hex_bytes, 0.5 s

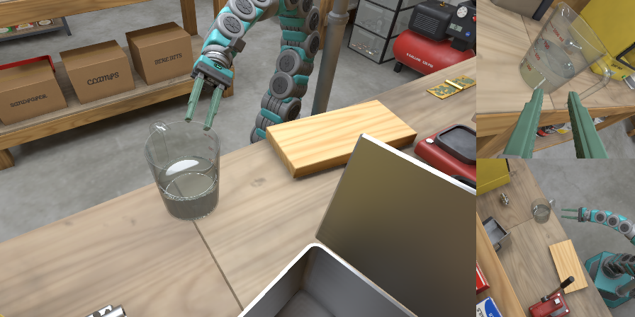R -82 392 509, -20 33 -92, -83 -56 -2, 30. Camera 1362, -1 70 71, 100 1 0

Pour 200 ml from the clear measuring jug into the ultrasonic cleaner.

79798287C38F84DCC49F9
